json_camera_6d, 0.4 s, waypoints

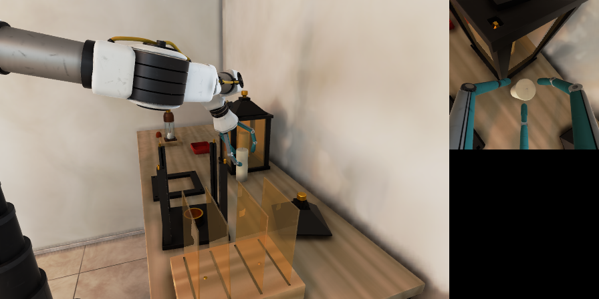R 65 20 978, 38 69 62, 66 27 -70, 70, tips 0 -41 200, 35 20 200, -36 21 200. Camera 1250, -1 -94 -35
{"arm": {"position": [0.065, 0.020, 0.978], "rotation": [0.649, -0.675, 0.351, 0.658, 0.266, -0.704], "gripper": 0.070, "thumb": [0.000, -0.041, 0.200], "index": [0.035, 0.020, 0.200], "middle": [-0.036, 0.021, 0.200]}}

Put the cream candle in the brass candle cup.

{"arm": {"position": [0.066, 0.021, 0.979], "rotation": [0.650, -0.674, 0.351, 0.658, 0.267, -0.704], "gripper": 0.048, "thumb": [0.000, -0.030, 0.200], "index": [0.027, 0.016, 0.200], "middle": [-0.028, 0.016, 0.200]}}
